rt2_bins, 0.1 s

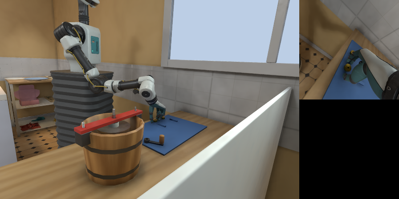R 532 -87 23, -1 0 -100, 40 92 0, 40, tips 15 19 124, 24 75 125, 6 74 125, -10 40 66, -22 39 60. Base. Camera 763 -989 366, -28 93 -23, 95 30 4

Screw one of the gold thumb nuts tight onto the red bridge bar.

0 128 128 128 128 128 128 173 128 130 128 128 126 128 128 126 128 128 128 128 128 128 128 128 128 128
